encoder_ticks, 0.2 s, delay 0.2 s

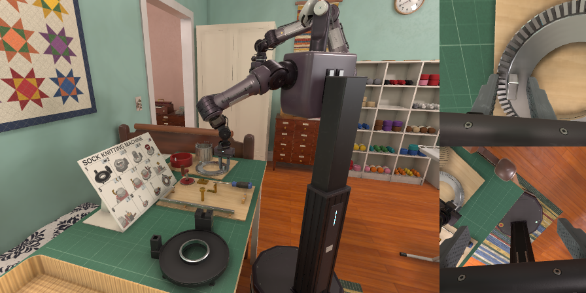R joints 161 -3 -138 96 -26 65 -162, 444 20 498, 0 0 -100, 0 -100 0, 110. L joints 26 63 -58 102 -66 -30 65, 353 305 34, 0 0 -100, 76 65 0, 35. Torso joints 906. Base. Camera -707 867 560, 85 -43 -32, -45 -89 0
3877,2013,483,3143,1752,2788,199,110,2339,2760,1391,3212,1294,1702,2791,35,906,0,0,2048

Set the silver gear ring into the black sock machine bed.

3877,2012,483,3142,1752,2788,199,110,2340,2757,1391,3209,1294,1702,2790,0,906,0,0,2048
